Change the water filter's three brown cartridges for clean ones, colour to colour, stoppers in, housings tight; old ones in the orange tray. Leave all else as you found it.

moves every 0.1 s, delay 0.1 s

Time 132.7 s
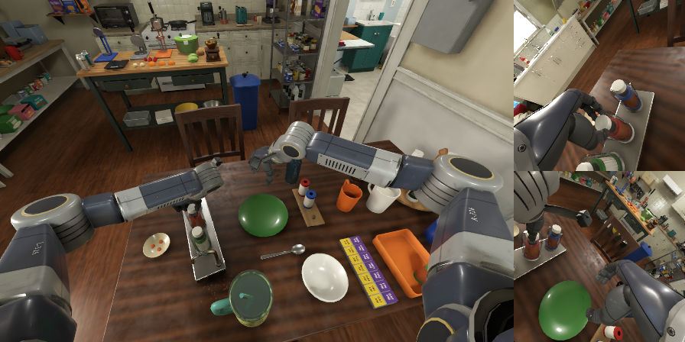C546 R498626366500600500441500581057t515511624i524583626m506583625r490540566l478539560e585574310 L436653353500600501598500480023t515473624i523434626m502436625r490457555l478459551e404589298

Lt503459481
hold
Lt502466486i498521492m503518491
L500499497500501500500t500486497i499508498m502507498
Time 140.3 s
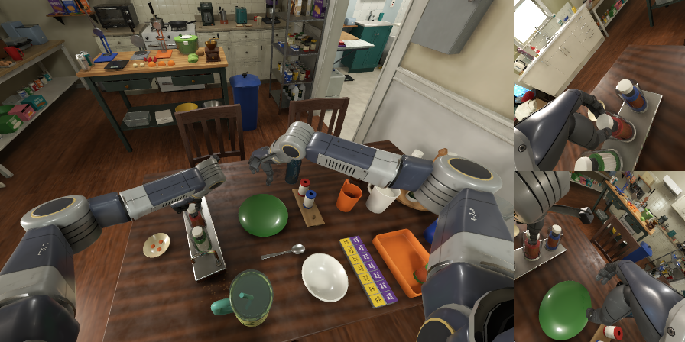C546 R499626366500600500441500581057t515511624i524583626m506583625r490540566l478539560e585574311 L436653352500600500599500483025t520474624i525434625m510435625r490457556l478458551e404590299

L502499502500502500500t498500500i501500500m501500500
L502499502500503500500t499502500i500499500m501498500
L501499501500506500500t499503500i500498500m502497500
L501499501500525500500t501503500i499497500m501496500
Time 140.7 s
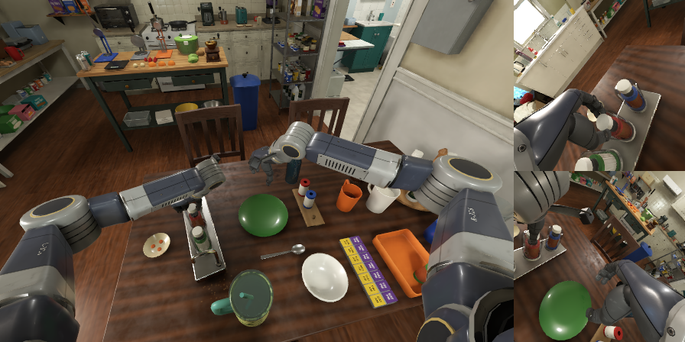C546 R499626366500600500441500581057t515511624i524583626m506583625r490540566l478539560e585574311 L436653353501600500598499478030t518476624i526432625m511431626r490457556l478458551e403590298

L501499501500546501500t500508500i499491500m499492500r500501502l500501502e468483483
L500498499500556500500t498507500m499491499r500503504l500501503
L499499497500557500500i499495500m496494500r500502506l501502506e460478469
L500499497500557500500t498501500m497499500r500501504l501501504e464475468
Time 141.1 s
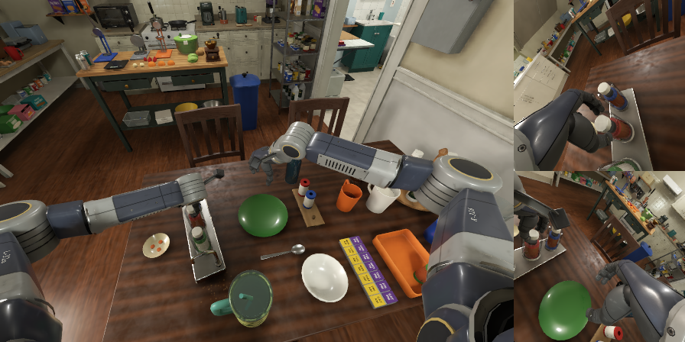C546 R499626366500600500441500581057t515511624i524583626m506583625r490540566l478539560e585574310 L437653353500600500554500416046t517483624i525423626m509422625r490460560l478460554e387581288

L500499498500555500500t498500500m497501500l500500503e471473471
L500500499500547500500t499499500r500500502l500500502
L500500500500539499500t499499500r500500502e491471491
L500499500500535499500r500500502
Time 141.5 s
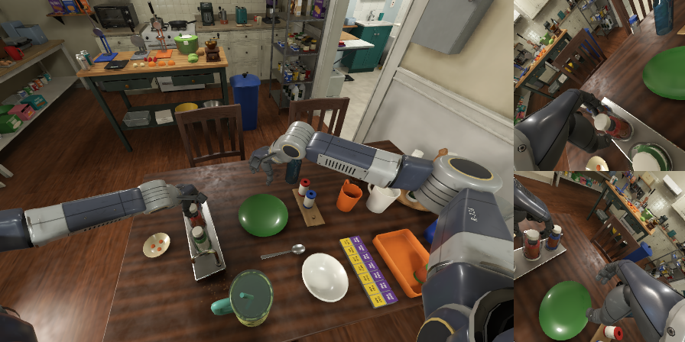C546 R499626366500600500441500581057t515511624i524583626m506583625r490540566l478539560e585574310 L437653352500600499484499401045t515483624i524423625m506423625r490460563l478460558e379570279

L499498500501529499500r500500502l501500501e507461510
L500498501501522499500r500500502
L500498501501518500500l500500501e502494502
L500499500501517500500l500501501
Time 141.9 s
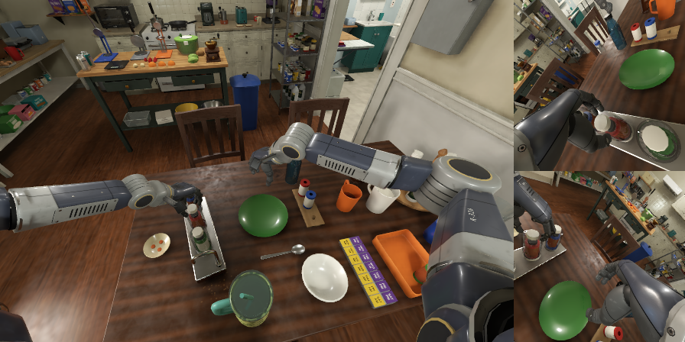C546 R499626366500600500441500581057t515511624i524583626m506583625r490540566l478539560e585574310 L436653353500600500450500414044t515483624i524423625m506423625r490460565l479460559e380558281

L500499499500517500500e489538485
L501499499500518500500e491544484
L501500498500521500500e498547489
L501499499500529500500e506552493
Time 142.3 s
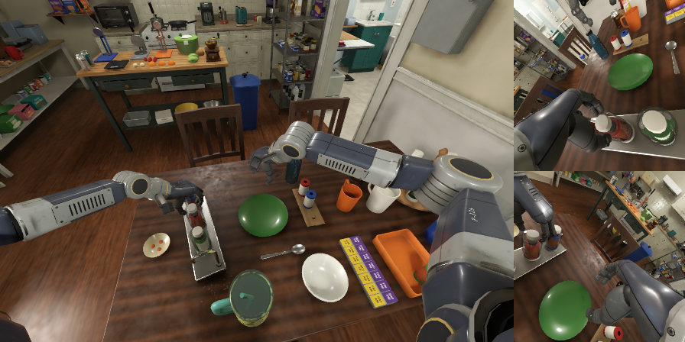C546 R499626366500600500441500581057t515511624i524583626m506583625r490540566l478539560e585574310 L437652353500600500428500431044t515483624i524423625m506423625r490460566l479461560e377575275

L501499499500536500500e516553503
L500500499500542501500e524539517
L500501498500549501500
L501500498500555500500
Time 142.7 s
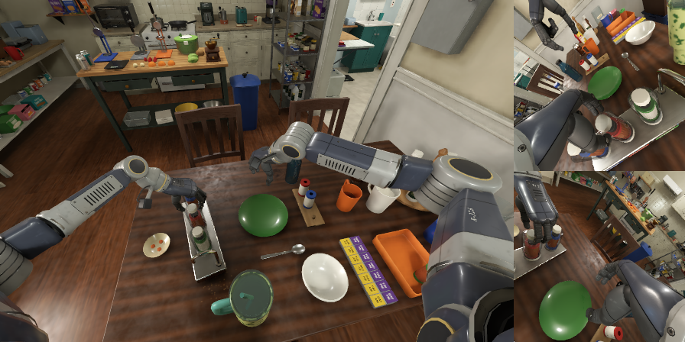C546 R499626366500600500441500581057t515511624i524583626m506583625r490540566l478539560e585574310 L436653353500600500401500487044t515483624i524423625m506423625r490460566l479461560e386591281

L501499499500557500500e542485551
L501498499500558501500e550479551
L501498499501558501500
L501497499501548500500e550485534
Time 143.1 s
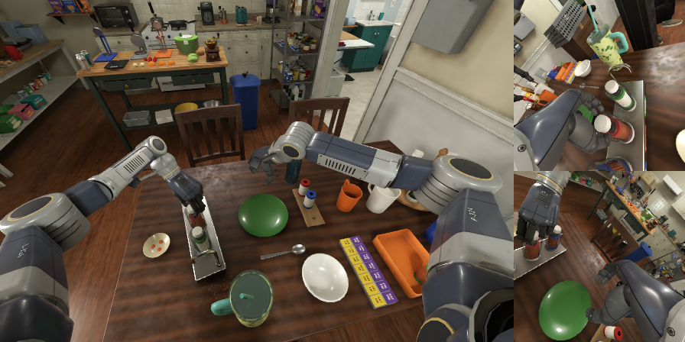C546 R499626366500600500441500581057t515511624i524583626m506583625r490540566l478539560e585574310 L437653353501600500426501568044t515483624i524423625m506423625r490460566l479461560e406585301

L500497499500526501500
hold
hold
hold
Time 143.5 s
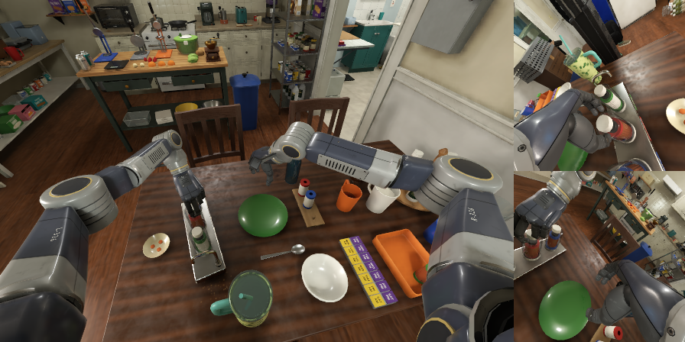C546 R499626366500600500441500581057t515511624i524583626m506583625r490540566l478539560e585574310 L437652353500600500444500583044t515483624i524423625m506423625r490460566l479461560e412583305

hold
L500500498t500497500i500503500m500502500
L500500498500499500500t500489500i500511500m500511500
L500500498500498500500t500488500i500512500m500512500
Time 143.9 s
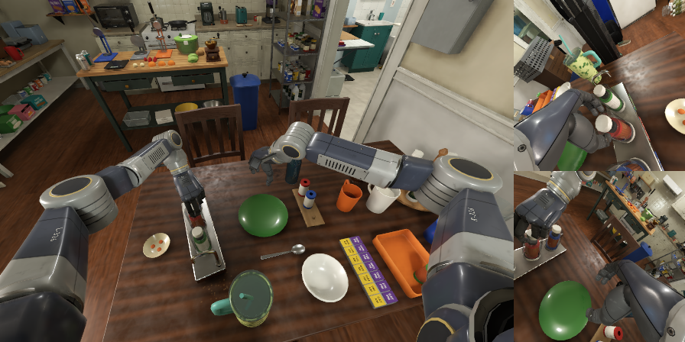C546 R499626366500600500441500581057t515511624i524583626m506583625r490540566l478539560e585574310 L436653353500600500443500582037t515479624i524427626m506427625r490460566l479461560e412583305

L500499498500494500500t500489500i500513500m500512500
L500499498500475500500t500502500i499501500m500502500
L500500498501454500500t502483495i498508497m499507497r500500499l500500499e455509472
L499499498501445500500t505466487i497515494m499514493r500500497l501500497
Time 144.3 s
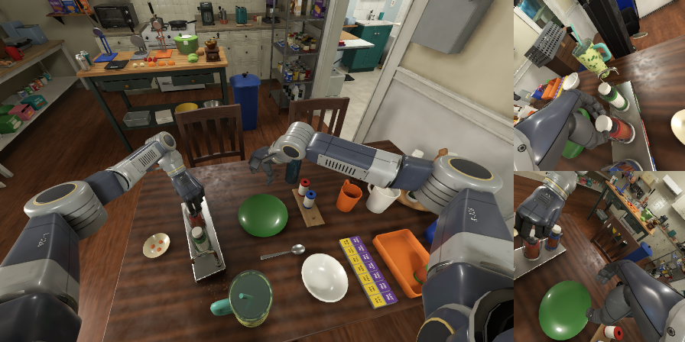C546 R498626366500600500441500581057t515511624i524583626m506583625r490540566l478539560e585574310 L436653353500600500417500555027t514476625i524434626m506434626r490460566l478461559e401585298

L499499498500443500500t507455479i497521492m499520490
L500498499500443500500t507457480i497521492r500500497l501499497e461511454
L501498499500444500500t508457479i496523491m499522490r500500497l501499497
L501497498501451500500e475498465
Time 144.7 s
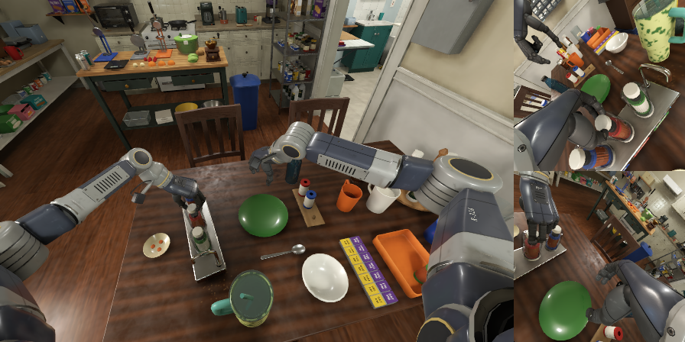C546 R499626366500600500441500581057t515511624i524583626m506583625r490540566l478539560e585574310 L437653353499600499404499473024t513473624i524435625m506434625r490460562l479460555e384590278

L501497499501458500500r500500497l500500498
L500497499501462500500e486482486
L500497499501465500500m501521490r500499497l500500498e491485492
L500497499500468500500
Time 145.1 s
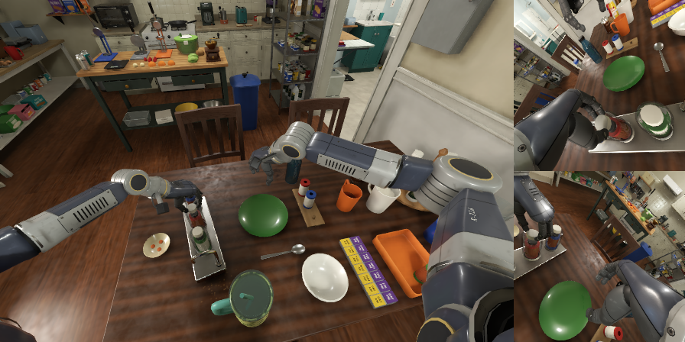C546 R499626366500600500441500581057t515511624i524583626m506583625r490540566l478539560e585574310 L437653353500600500435500424024t514473624i523434625m504434625r490460559l479460553e377584270

L500497499500469500500
L501497498500468500500r499499498l500499499
L501497498500464500500
L500497499500461500500
